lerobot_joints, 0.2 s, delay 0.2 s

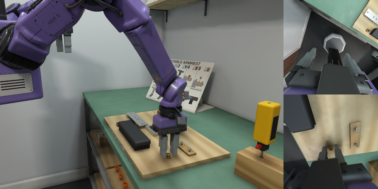R joints 154 53 -17 107 -47 -47 -54, 396 -486 41, -1 0 -100, 95 -30 -1, 27. L joints 143 51 74 128 95 111 -143, 320 139 339, 0 0 -100, 0 -100 0, 94. Torso joints 705. Base. Camera -57 -896 380, 62 74 -24, 77 -64 0
{"right_j1.pos": 153.8, "right_j2.pos": 53.5, "right_j3.pos": -17.3, "right_j4.pos": 107.1, "right_j5.pos": -47.2, "right_j6.pos": -47.0, "right_j7.pos": -54.4, "right_grip.pos": 28, "left_j1.pos": 143.3, "left_j2.pos": 50.6, "left_j3.pos": 73.6, "left_j4.pos": 127.9, "left_j5.pos": 95.2, "left_j6.pos": 111.4, "left_j7.pos": -143.3, "left_grip.pos": 100, "t1.pos": 704.7, "forward.pos": 0.0, "left.pos": 0.0, "turn_left.pos": 0.0}

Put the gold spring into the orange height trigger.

{"right_j1.pos": 152.6, "right_j2.pos": 53.7, "right_j3.pos": -16.9, "right_j4.pos": 106.9, "right_j5.pos": -48.0, "right_j6.pos": -45.9, "right_j7.pos": -54.2, "right_grip.pos": 28, "left_j1.pos": 143.2, "left_j2.pos": 50.6, "left_j3.pos": 73.6, "left_j4.pos": 127.9, "left_j5.pos": 95.2, "left_j6.pos": 111.4, "left_j7.pos": -143.3, "left_grip.pos": 100, "t1.pos": 704.8, "forward.pos": 0.1, "left.pos": 0.0, "turn_left.pos": 0.0}
